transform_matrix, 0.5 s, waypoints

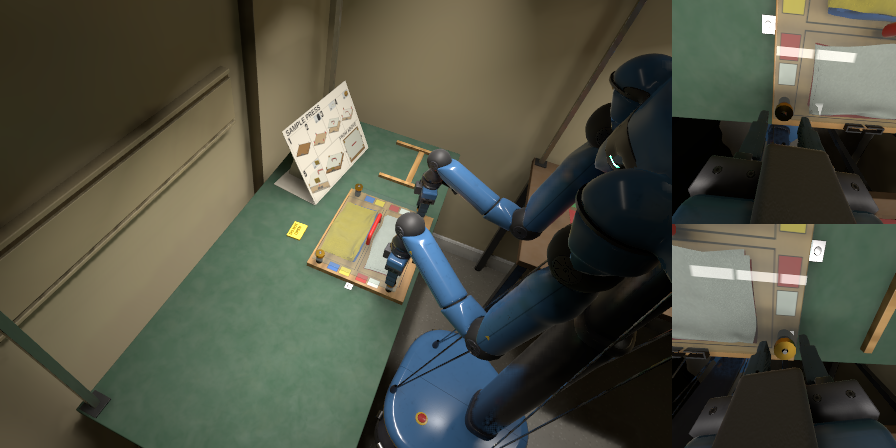R 432 -277 47, 1 0 -100, 39 -92 0, 42. L 384 63 80, -2 0 -100, 4 -100 0, 43. Base. Camera 265 770 1069, 28 -59 -75, -85 -52 9
right matrix: 0.921 0.390 0.007 0.432 0.390 -0.921 -0.002 -0.277 0.006 0.005 -1.000 0.047; gripper: 0.042
left matrix: 0.999 0.036 -0.017 0.384 0.036 -0.999 0.001 0.063 -0.017 -0.002 -1.000 0.080; gripper: 0.043
base: 0.000 0.000 0.000

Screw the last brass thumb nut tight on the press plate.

right matrix: 0.921 0.389 0.007 0.432 0.389 -0.921 -0.002 -0.277 0.005 0.005 -1.000 0.048; gripper: 0.035
left matrix: 0.999 0.038 -0.017 0.384 0.038 -0.999 0.001 0.063 -0.017 -0.001 -1.000 0.080
